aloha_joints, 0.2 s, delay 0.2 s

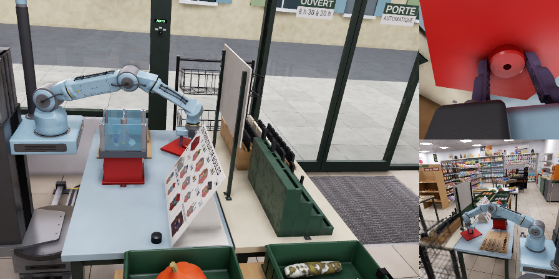R joints 16 66 10 54 -30 71 75, 732 -143 830, 0 0 -100, -98 20 -1, 44. Torso joints 503. Base. Camera 423 -1762 1625, 22 88 -42, 98 -20 9
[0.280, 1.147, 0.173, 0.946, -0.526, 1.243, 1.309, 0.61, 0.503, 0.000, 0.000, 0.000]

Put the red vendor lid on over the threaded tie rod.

[0.277, 1.006, 0.172, 1.117, -0.503, 1.210, 1.343, 0.47, 0.504, 0.000, 0.000, 0.000]
